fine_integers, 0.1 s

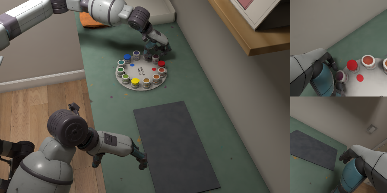R 681 -306 227, 0 0 -100, 100 0 0, 119, tips 21 -14 152, 30 130 154, 6 130 155. L 859 409 42, -15 2 -99, -95 -26 14, 26, tips 23 -25 134, 25 -90 135, 9 -54 90. Base. Camera 732 -805 1088, 4 67 -74, 100 -6 0
68059,-30605,22665,22210,22210,7,11900,2140,-1373,15186,3012,12959,15356,574,13025,15452,85862,40924,4177,24275,-18536,-2016,2637,2349,-2545,13364,2487,-9044,13515,891,-5401,8978,0,0,0

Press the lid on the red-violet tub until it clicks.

68048,-30613,22672,22210,22210,8,11900,2124,-1353,15192,3017,12965,15394,572,13023,15453,85878,40873,6386,24277,-18539,-2005,2657,2444,-2559,13362,2482,-9065,13508,890,-5474,9248,9,-13,-2
